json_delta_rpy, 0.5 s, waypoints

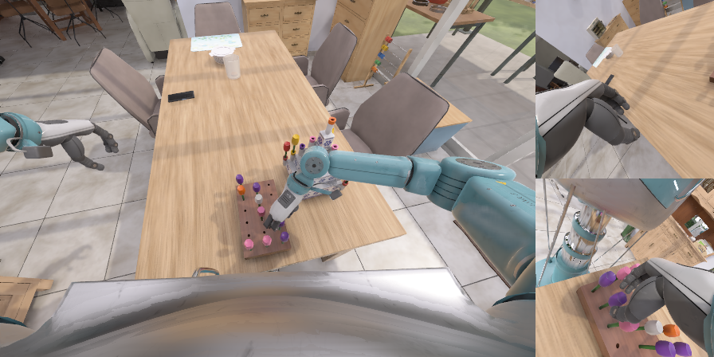R 301 -53 135, 0 0 -100, -61 79 0, 39, tips 15 20 124, 21 74 125, 4 74 125. L 419 401 319, 0 0 -100, -99 10 0, 41, tips 15 -19 124, 21 -75 126, 4 -75 125. Base. Head -2 57. Camera 112 -2 671, 54 -2 -84, -4 -100 0

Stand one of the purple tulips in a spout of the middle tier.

{"right": {"position": {"x": -0.7, "y": -0.4, "z": -19.2}, "rotation": {"roll": 0.0, "pitch": -0.1, "yaw": 0.0}, "thumb": {"thumb_x": -0.2, "thumb_y": 0.1, "thumb_z": 0.0}, "index": {"index_x": 0.0, "index_y": -0.1, "index_z": 0.0}, "middle": {"middle_x": -0.6, "middle_y": 0.3, "middle_z": -0.2}}, "left": {"grip": 0.44, "thumb": {"thumb_x": 0.1, "thumb_y": 0.2, "thumb_z": 0.0}, "index": {"index_x": 0.0, "index_y": -0.6, "index_z": 0.0}, "middle": {"middle_x": 0.0, "middle_y": -0.7, "middle_z": 0.0}}, "base": {"forward": -0.1, "left": 0.2, "turn_left": 0.0}}
